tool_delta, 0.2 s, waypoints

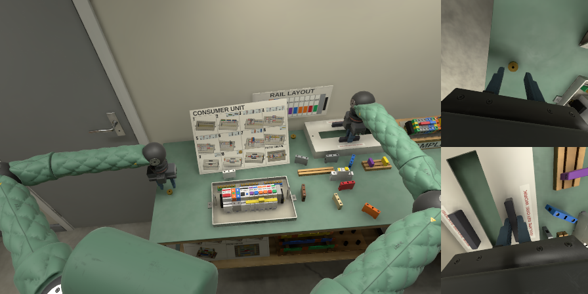R 502 928 858, 0 100 0, 5 0 -100, 13. L -318 934 657, 0 100 0, 100 0 8, 43. Camera 992, -7 73 68, 100 10 0

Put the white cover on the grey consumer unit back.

R500501497500500500487 L500500500500500500500
